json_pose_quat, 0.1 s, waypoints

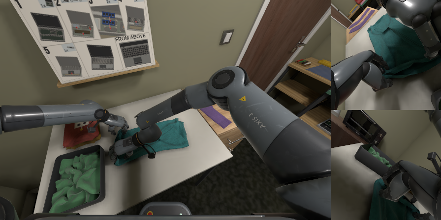R 349 220 38, -9 37 -92, -25 89 38, 30, tips 17 23 123, 26 70 125, 6 69 125, -15 69 121. L 494 263 31, -6 18 -98, -31 93 19, 29, tips 17 -24 124, 26 -70 125, 6 -69 124, -15 -69 121. Base. Head 0 49. Camera 128 1 641, 66 0 -75, 0 -100 0
{"right": {"position": [0.349, 0.220, 0.038], "rotation": [0.018, 0.130, -0.972, -0.194], "gripper": 0.030, "thumb": [0.017, 0.023, 0.123], "index": [0.026, 0.070, 0.125], "middle": [0.006, 0.069, 0.125], "ring": [-0.015, 0.069, 0.121]}, "left": {"position": [0.494, 0.263, 0.031], "rotation": [0.014, 0.158, -0.983, -0.092], "gripper": 0.029, "thumb": [0.017, -0.024, 0.124], "index": [0.026, -0.070, 0.125], "middle": [0.006, -0.069, 0.124], "ring": [-0.015, -0.069, 0.121]}, "base": [0.000, 0.000, 0.000], "head": [0.000, 0.849]}

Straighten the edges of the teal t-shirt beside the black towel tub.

{"right": {"position": [0.347, 0.228, 0.038], "rotation": [0.019, 0.130, -0.970, -0.203], "gripper": 0.029, "thumb": [0.017, 0.024, 0.123], "index": [0.025, 0.070, 0.125], "ring": [-0.014, 0.070, 0.121]}, "left": {"position": [0.490, 0.273, 0.031], "rotation": [0.017, 0.158, -0.982, -0.098], "index": [0.026, -0.069, 0.125], "middle": [0.006, -0.069, 0.125]}, "base": [0.000, 0.000, -0.001], "head": [0.011, 0.851]}
